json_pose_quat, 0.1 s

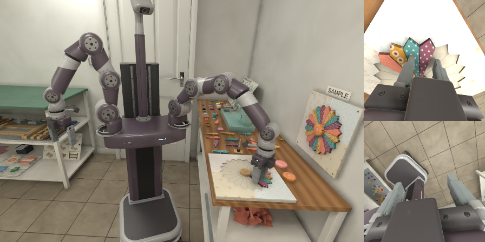R 93 -393 128, 0 0 -100, -56 -83 0, 94. L 474 434 37, 0 0 -100, 29 -96 0, 40. Base. Camera 1017 -108 576, -88 29 -38, 30 95 3
{"right": {"position": [0.093, -0.393, 0.128], "rotation": [0.001, 0.957, -0.292, 0.002], "gripper": 0.094}, "left": {"position": [0.474, 0.434, 0.037], "rotation": [0.002, 0.989, 0.148, -0.002], "gripper": 0.040}, "base": [0.000, 0.000, 0.000]}

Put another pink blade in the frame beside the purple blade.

{"right": {"rotation": [0.001, 0.957, -0.292, 0.003]}, "left": {"position": [0.474, 0.434, 0.041], "rotation": [0.002, 0.989, 0.148, -0.001]}}
